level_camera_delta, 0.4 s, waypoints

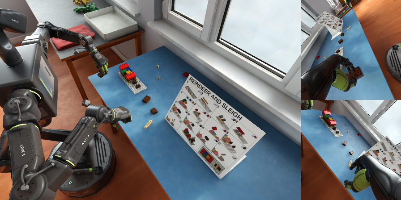R -157 730 492, 1 100 -1, 61 0 79, 22, tips 15 21 124, 15 72 125, 6 43 74, -10 40 66, -21 39 60. L -351 807 964, 0 100 0, -78 0 63, 26, tips 15 -26 124, 24 -66 125, 7 -67 125, -10 -41 57, -21 -40 52. Base. Camera 875, -2 75 66, 100 2 0

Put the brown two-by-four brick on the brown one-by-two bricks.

R500500500500500500501t500501500i500499500m499500500r500500500l501500499 L552488484498470500485t503475492i498513496m499510496r499498499l500498498 B500500500
